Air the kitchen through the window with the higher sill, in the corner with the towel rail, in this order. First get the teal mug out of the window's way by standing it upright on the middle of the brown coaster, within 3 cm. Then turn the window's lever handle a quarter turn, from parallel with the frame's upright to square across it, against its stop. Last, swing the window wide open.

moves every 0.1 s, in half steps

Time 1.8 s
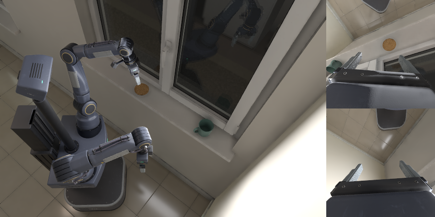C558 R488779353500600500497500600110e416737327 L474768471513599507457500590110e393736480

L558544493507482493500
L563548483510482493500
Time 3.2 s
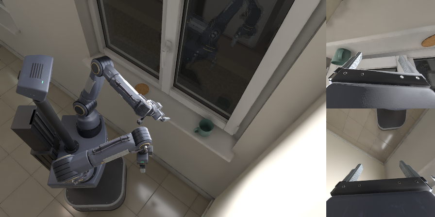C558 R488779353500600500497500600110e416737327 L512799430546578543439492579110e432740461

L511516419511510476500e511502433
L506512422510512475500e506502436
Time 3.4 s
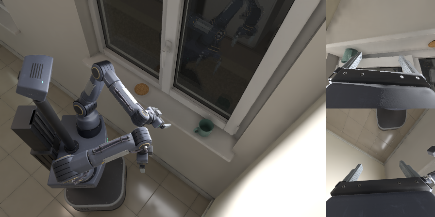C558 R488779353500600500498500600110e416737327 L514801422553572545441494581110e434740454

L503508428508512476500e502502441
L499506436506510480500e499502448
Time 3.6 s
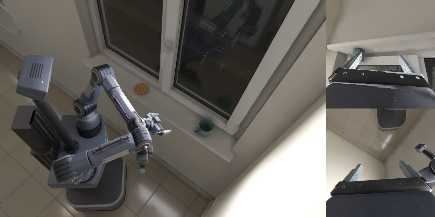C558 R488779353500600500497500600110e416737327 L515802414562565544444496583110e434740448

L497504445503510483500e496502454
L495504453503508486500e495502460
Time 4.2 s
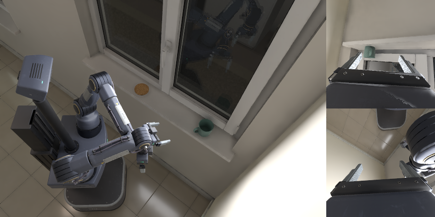C558 R488779353500600500498500600110e416737327 L514803401572555542450500587110e433741438

hold
hold
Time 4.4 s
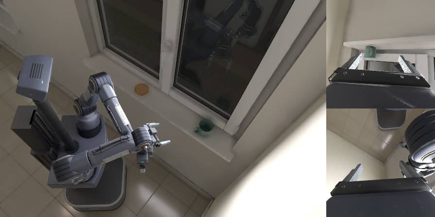C558 R488779353500600500497500600110e416737327 L514803401573554542451500587110e433741437

L497498502
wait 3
L497498502
L495498503
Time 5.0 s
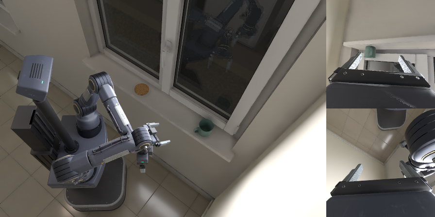C558 R488779353500600500497500600110e416737327 L514803401573554542451500587110e433741437

hold
hold
hold
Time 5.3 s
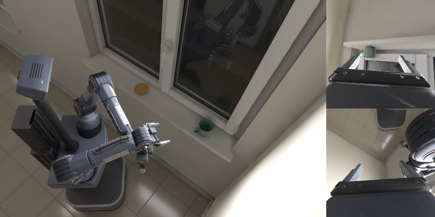C558 R488779353500600500497500600110e416737327 L514803401573554542451500587110e432741438

L520498506
L530498506
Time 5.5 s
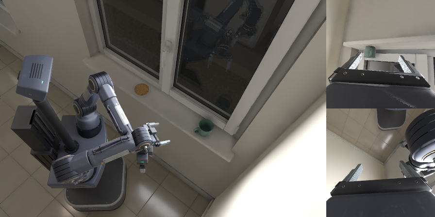C558 R488779353500600500497500600110e416737327 L515803401573554541451500587110e433741437

L523498506
hold
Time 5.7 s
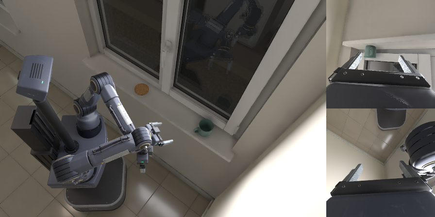C558 R488779353500600500497500600110e416737327 L518803402573555542451499587110e434742437

L497498502
hold
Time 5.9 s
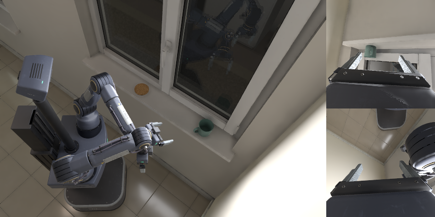C558 R488779353500600500498500600110e416737327 L518803402573555542451500587110e434742437

L501500504
L514500517
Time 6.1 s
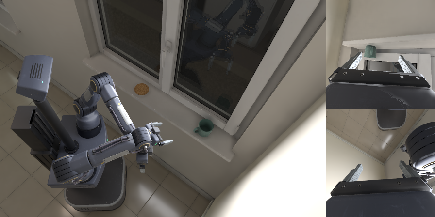C558 R488779353500600500497500600110e416737327 L518803402573555542451500587110e434742437

L530500531
L552500543499500498500
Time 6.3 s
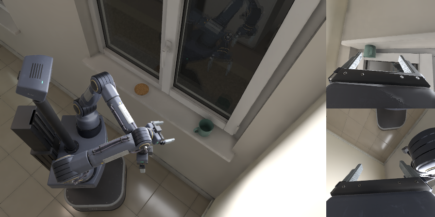C558 R488779353500600500497500600110e416737327 L521803405573554542451500587110e435742439

L570502545
L583502536
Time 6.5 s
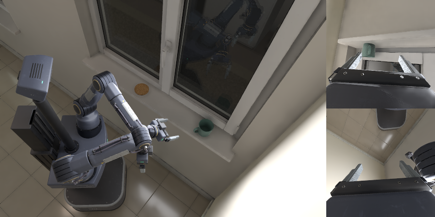C558 R488779353500600500497500600110e416737327 L528803409573554541451500587110e438743440

L592498521
L596496504
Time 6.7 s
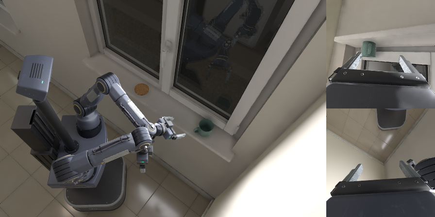C558 R488779353500600500498500600110e416737327 L538803412573554542451500587110e442746439

L595496495
L592496490
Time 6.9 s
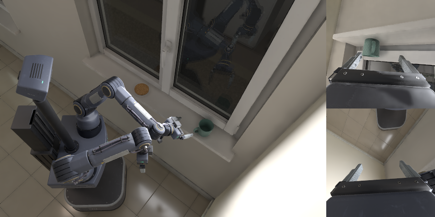C558 R488779353500600500498500600110e416737327 L548803411573554542451500587110e448751436

L585496492
L569496493
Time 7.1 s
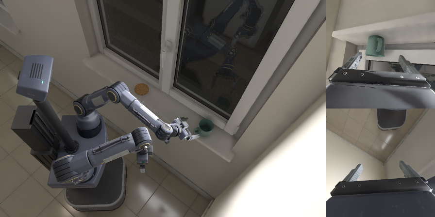C558 R488779353500600500497500600110e416737327 L558803410573555542450500587110e454757433

L547498495
L524498496
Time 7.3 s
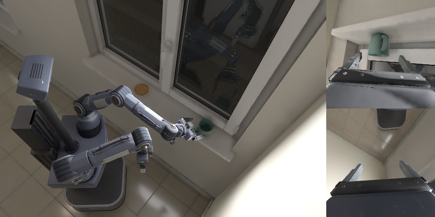C558 R488779353500600500497500600110e416737327 L563803410573555542451500587110e457762431

L506498498
hold
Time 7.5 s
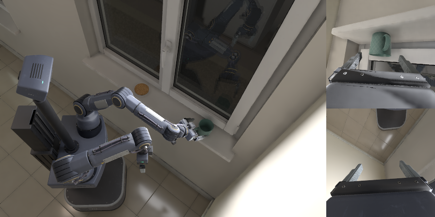C558 R488779353500600500497500600110e416737327 L564803409573554542451500587110e458763430

hold
L511508510
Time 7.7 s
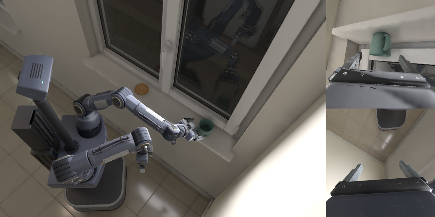C558 R488779353500600500497500600110e416737327 L564803409573554541451500587110e458763430

L527518516
L539526523
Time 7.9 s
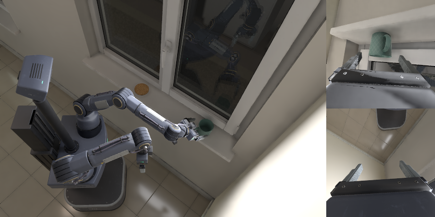C558 R488779353500600500498500600110e416737327 L567805411573554541451500587110e460765430

L541528523
L540526524
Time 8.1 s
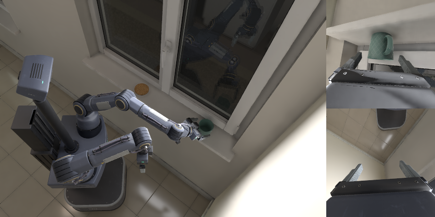C558 R488779353500600500498500600110e416737327 L572807413573554542451500587110e462769430

L535524520
L525516517
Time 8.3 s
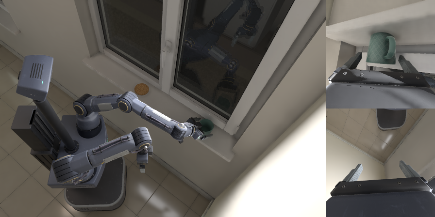C558 R488779353500600500498500600110e416737327 L576810415573554541451500587110e465773430

L518512512
L510506508
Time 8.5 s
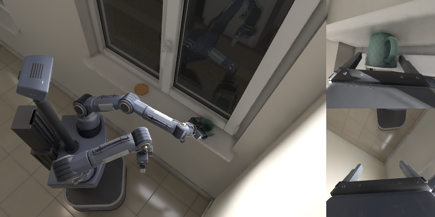C558 R488779353500600500497500600110e416737327 L578812416573554541451500587110e466775430

hold
hold
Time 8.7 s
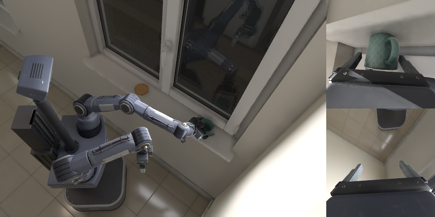C558 R488779353500600500497500600110e416737327 L579812417573554541451500587110e467776430

L497498502500500500495
hold
L497498502498500501495
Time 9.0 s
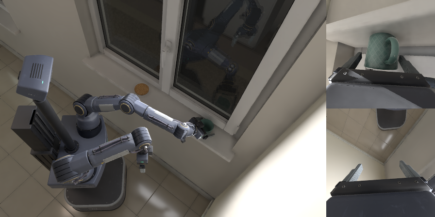C558 R488779353500600500497500600110e416737327 L579812417573554541451500587106e467776430

hold
L498498501500500500495
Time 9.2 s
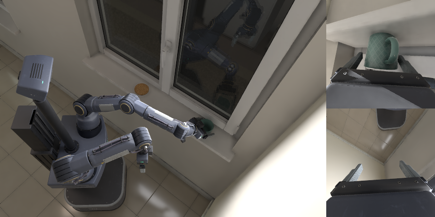C558 R488779353500600500497500600110e416737327 L579812417573555541451500587100e467776430

hold
L497498502500500500495
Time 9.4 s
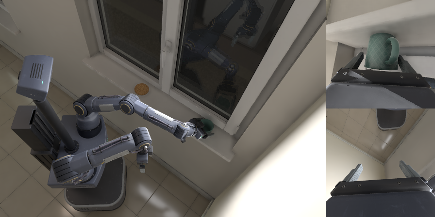C558 R488779353500600500497500600110e416737327 L579812417573555541451500587095e467776430

hold
L497498502499500498495
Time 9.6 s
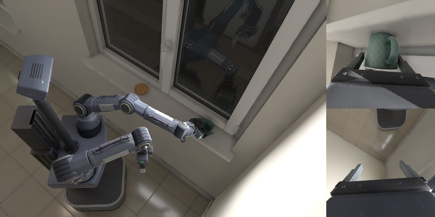C558 R488779353500600500497500600110e416737327 L579812417573555541451500587090e467776430

L498500501
L498498501500500500495
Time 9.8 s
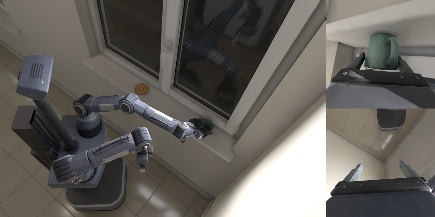C558 R488779353500600500497500600110e416737327 L579812417573555541451501587085e467776430

hold
L497498502500500500495
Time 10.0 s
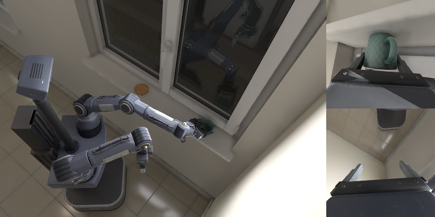C558 R488779353500600500497500600110e416737327 L579812417573555541451500587085e467776430

hold
L497498502500500500495
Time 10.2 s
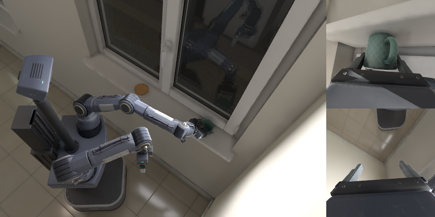C558 R488779353500600500498500600110e416737327 L579812417573555541451500587085e467776430

L497498502500500500504
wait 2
L492476495
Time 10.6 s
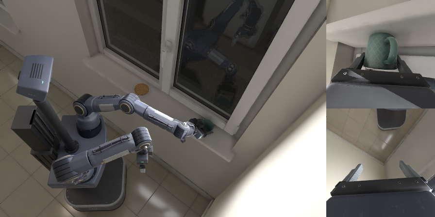C558 R488779353500600500498500600110e416737327 L579812417573555541451500587085e467776430

L484456494
L462446508e478450524
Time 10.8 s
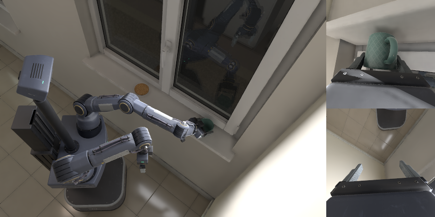C558 R488779353500600500497500600110e416737327 L577807416573555541451500587085e466774430

L439456531500498500500e461422547
L421470551499496498500e447410561
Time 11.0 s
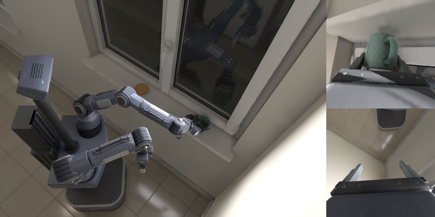C558 R488779353500600500497500600110e416736327 L570803419573555541450500587085e462766434

L414490561500496500500
L410500566500496500500
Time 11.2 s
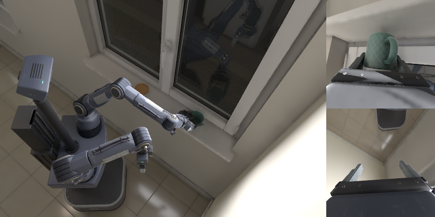C558 R488779353500600500498500600110e416737327 L561803426572554542449500586085e455757441

R499498506501500497460 L413500564500494500500
R501496521503496493460 L413500564
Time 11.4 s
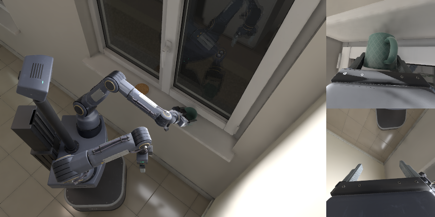C558 R488779354501600501497499600110e416737327 L552803432572554544448501585085e449750447

R504492543506492487460 L413500564501494502500
R508488564510486479500 L412498567
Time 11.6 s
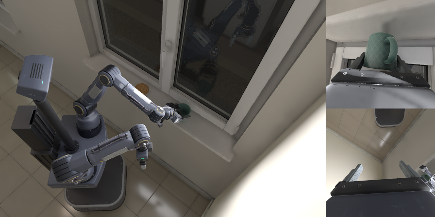C558 R489778359506600503494497600106e415736327 L543804439571554545446500584085e442745452

R510484577512484475500 L414498566500494500500
R513480585515482471460 L415500568
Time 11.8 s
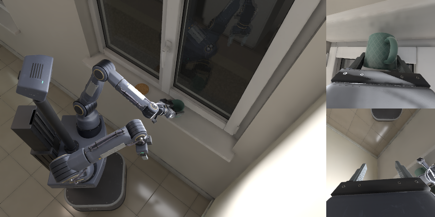C558 R490777367515599508487494599077e414736327 L534804446570554546445501584085e435741457

R513480589516482470472 L417500566500494500500
R513480589516482470500 L415500568
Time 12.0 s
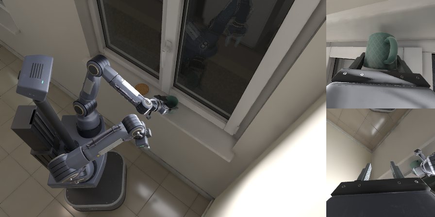C558 R492775376525596515480490597056e413736327 L526804453570554547444501583085e428738462

R512480588515482471500 L415498568500494500500
R512480588515482471500 L416500569
